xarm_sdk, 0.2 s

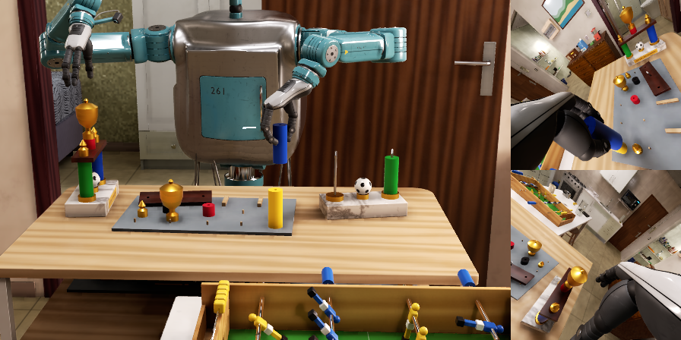R 462 -329 317, 0 0 -100, 100 0 0, 96, tips 15 -12 123, 21 106 124, 4 106 125. L 596 210 209, 0 0 -100, -67 74 0, 25, tips 15 -25 124, 24 -65 125, 6 -65 125. Base. Camera 2275 473 617, -94 -18 -27, -19 98 -1
right.set_servo_cartesian([462.1, -328.7, 316.6, -180.0, 0.0, 90.1])
right.set_gripper_position(850)
right.move_thumb(15.0, -12.0, 123.1)
right.move_index(21.2, 105.6, 124.3)
right.move_middle(4.0, 106.3, 125.3)
left.set_servo_cartesian([595.9, 210.4, 209.3, -180.0, 0.2, -137.9])
left.set_gripper_position(220)
left.move_thumb(15.4, -25.3, 124.2)
left.move_index(24.3, -64.9, 125.2)
left.move_middle(5.9, -65.4, 125.4)
base.move(0.0, 0.0, 0.0)

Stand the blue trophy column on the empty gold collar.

right.set_servo_cartesian([462.1, -328.7, 316.7, -180.0, 0.0, 90.0])
left.set_servo_cartesian([561.0, 259.6, 235.3, -180.3, -0.1, -138.4])
left.set_gripper_position(92)
left.move_thumb(16.5, -43.1, 119.2)
left.move_index(22.9, -56.4, 122.9)
left.move_middle(6.2, -55.6, 122.1)
